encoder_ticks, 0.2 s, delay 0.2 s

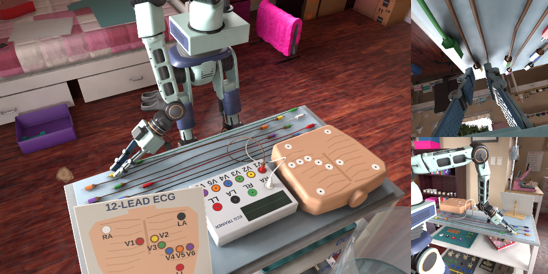R joints 56 70 20 102 49 -58 156, 391 -502 33, 6 -79 -61, 100 8 0, 21. Torso joints 418. Base. Camera 1157 -542 860, -65 31 -69, 43 90 0
2687,2841,2271,3212,2601,1386,3823,21,418,0,0,2048

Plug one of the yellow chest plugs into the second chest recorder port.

2688,2843,2271,3211,2598,1385,3827,0,418,0,0,2048
